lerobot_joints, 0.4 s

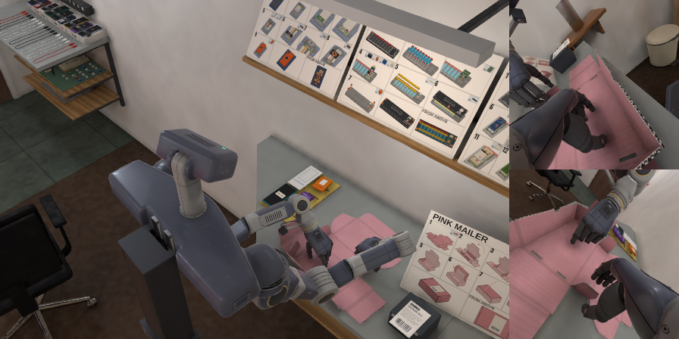R joints 0 47 18 44 23 -96 -106, 575 -162 61, 9 0 -100, -6 100 -1, 50, tips 15 14 124, 21 80 126, 4 78 125, -12 79 122, -28 80 109. L joints -18 27 4 65 34 -82 -76, 472 -16 17, 1 0 -100, -2 100 0, 33, tips 15 -14 125, 15 -80 125, 6 -43 74, -10 -40 66, -21 -39 59. Torso joints 696. Base. Camera -369 -809 1545, 44 59 -68, 78 -63 -5
{"right_j1.pos": -0.1, "right_j2.pos": 47.3, "right_j3.pos": 18.4, "right_j4.pos": 44.4, "right_j5.pos": 23.0, "right_j6.pos": -95.6, "right_j7.pos": -105.7, "right_grip.pos": 52, "right_thumb_x.pos": 15.2, "right_thumb_y.pos": 14.0, "right_thumb_z.pos": 124.4, "right_index_x.pos": 20.7, "right_index_y.pos": 80.5, "right_index_z.pos": 125.6, "right_middle_x.pos": 3.9, "right_middle_y.pos": 78.1, "right_middle_z.pos": 125.4, "right_ring_x.pos": -12.2, "right_ring_y.pos": 78.9, "right_ring_z.pos": 121.6, "right_little_x.pos": -27.6, "right_little_y.pos": 80.4, "right_little_z.pos": 109.4, "left_j1.pos": -18.2, "left_j2.pos": 27.2, "left_j3.pos": 4.0, "left_j4.pos": 65.5, "left_j5.pos": 33.6, "left_j6.pos": -82.2, "left_j7.pos": -76.2, "left_grip.pos": 34, "left_thumb_x.pos": 15.4, "left_thumb_y.pos": -13.9, "left_thumb_z.pos": 124.5, "left_index_x.pos": 15.0, "left_index_y.pos": -80.2, "left_index_z.pos": 124.9, "left_middle_x.pos": 6.4, "left_middle_y.pos": -43.3, "left_middle_z.pos": 74.0, "left_ring_x.pos": -9.7, "left_ring_y.pos": -40.3, "left_ring_z.pos": 66.1, "left_little_x.pos": -21.1, "left_little_y.pos": -39.2, "left_little_z.pos": 59.4, "t1.pos": 696.1, "forward.pos": 0.0, "left.pos": 0.0, "turn_left.pos": 0.0}

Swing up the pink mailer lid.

{"right_j1.pos": 0.1, "right_j2.pos": 47.6, "right_j3.pos": 18.3, "right_j4.pos": 43.3, "right_j5.pos": 22.9, "right_j6.pos": -95.0, "right_j7.pos": -106.0, "right_grip.pos": 26, "right_thumb_x.pos": 16.2, "right_thumb_y.pos": 35.3, "right_thumb_z.pos": 120.4, "right_index_x.pos": 20.6, "right_index_y.pos": 67.4, "right_index_z.pos": 123.6, "right_middle_x.pos": 3.9, "right_middle_y.pos": 69.8, "right_middle_z.pos": 123.4, "right_ring_x.pos": -12.2, "right_ring_y.pos": 76.6, "right_ring_z.pos": 121.6, "right_little_x.pos": -27.6, "right_little_y.pos": 77.6, "right_little_z.pos": 109.5, "left_j1.pos": -18.0, "left_j2.pos": 26.5, "left_j3.pos": 4.3, "left_j4.pos": 63.0, "left_j5.pos": 34.2, "left_j6.pos": -80.6, "left_j7.pos": -78.0, "left_grip.pos": 40, "left_thumb_x.pos": 15.5, "left_thumb_y.pos": -10.5, "left_thumb_z.pos": 124.1, "left_index_x.pos": 14.8, "left_index_y.pos": -85.9, "left_index_z.pos": 125.2, "left_middle_x.pos": 6.4, "left_middle_y.pos": -43.3, "left_middle_z.pos": 74.1, "left_ring_x.pos": -9.7, "left_ring_y.pos": -40.3, "left_ring_z.pos": 66.3, "left_little_x.pos": -20.9, "left_little_y.pos": -39.2, "left_little_z.pos": 59.5, "t1.pos": 694.9, "forward.pos": 0.0, "left.pos": 0.0, "turn_left.pos": 0.0}
